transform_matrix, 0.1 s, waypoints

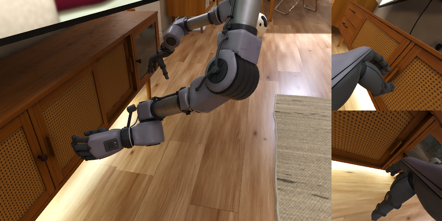R 620 62 353, 0 0 -100, 100 0 0, 96, tips 15 -12 123, 26 105 124, 5 106 125, -16 106 122, -40 102 103. L 361 612 399, 95 20 -23, 18 -98 -12, 28, tips 15 -25 124, 22 -68 125, 5 -68 125, -13 -69 122, -33 -70 109. Base. Camera -366 896 895, 65 -57 -50, -69 -72 -7
right matrix: 0.000 1.000 0.001 0.620 1.000 0.000 0.000 0.062 0.000 0.001 -1.000 0.353; gripper: 0.096; thumb: 0.015 -0.012 0.123; index: 0.026 0.105 0.124; middle: 0.005 0.106 0.125; ring: -0.016 0.106 0.122; little: -0.040 0.102 0.103
left matrix: 0.245 0.180 0.953 0.361 -0.078 -0.976 0.204 0.612 0.966 -0.124 -0.226 0.399; gripper: 0.028; thumb: 0.015 -0.025 0.124; index: 0.022 -0.068 0.125; middle: 0.005 -0.068 0.125; ring: -0.013 -0.069 0.122; little: -0.033 -0.070 0.109
base: 0.000 0.000 0.000

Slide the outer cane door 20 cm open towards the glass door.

right matrix: 0.000 1.000 0.000 0.620 1.000 0.000 0.000 0.063 0.000 0.000 -1.000 0.353
left matrix: 0.184 0.467 0.865 0.366 0.085 -0.884 0.459 0.638 0.979 -0.010 -0.203 0.387; index: 0.022 -0.069 0.125; ring: -0.013 -0.068 0.122; little: -0.033 -0.069 0.109
